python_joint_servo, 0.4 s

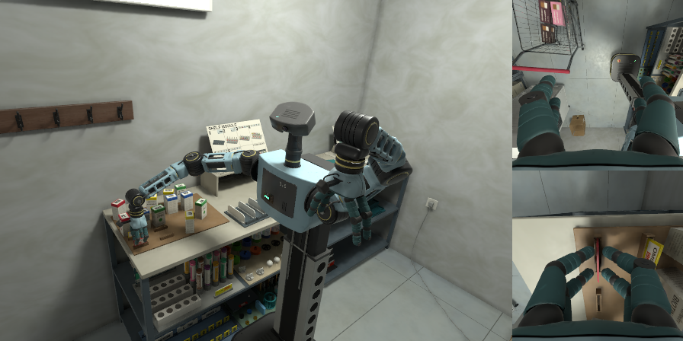R joints 75 56 -97 59 -87 69 -86, 527 -460 51, 0 0 -100, -1 -100 0, 10, tips 19 -11 131, 19 15 131, -19 14 131, -19 -14 131. L joints 6 143 8 71 -39 115 -95, 342 438 582, 0 0 -100, 0 -100 0, 112, tips 19 66 131, 19 -66 131, -19 -66 131, -19 66 131. Torso joints 790. Base. Camera 882 790 969, -58 -71 -40, -79 61 6
right.servo_j([1.312, 0.980, -1.693, 1.035, -1.521, 1.208, -1.505])
right.gripper.move(0.010)
right.move_thumb(0.019, -0.011, 0.131)
right.move_index(0.019, 0.015, 0.131)
right.move_middle(-0.019, 0.014, 0.131)
right.move_ring(-0.019, -0.014, 0.131)
left.servo_j([0.097, 2.504, 0.142, 1.239, -0.686, 2.015, -1.665])
left.gripper.move(0.112)
left.move_thumb(0.019, 0.066, 0.131)
left.move_index(0.019, -0.066, 0.131)
left.move_middle(-0.019, -0.066, 0.131)
left.move_ring(-0.019, 0.066, 0.131)
torso.move(0.790)
base.move(0.000, 0.000, 0.000)

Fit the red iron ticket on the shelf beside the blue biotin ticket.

right.servo_j([1.312, 0.981, -1.693, 1.037, -1.522, 1.207, -1.505])
right.gripper.move(0.000)
right.move_thumb(0.019, -0.004, 0.131)
right.move_index(0.019, 0.008, 0.131)
right.move_middle(-0.019, 0.007, 0.131)
right.move_ring(-0.019, -0.006, 0.131)
